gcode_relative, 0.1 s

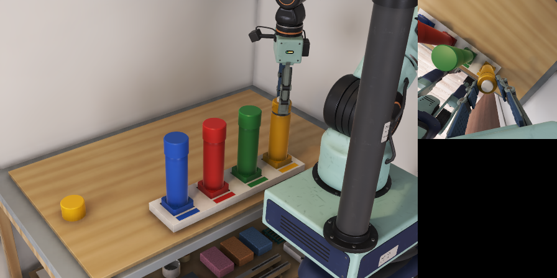R 386 -167 218, 0 0 -100, 77 -63 0, 47. Base. Camera -491 762 864, 67 -53 -52, -61 -79 1

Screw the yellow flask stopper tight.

G91 G1 X-0.3 Y-0.1 Z-0.6 A0.0 B-0.1 C-11.8 S41.4
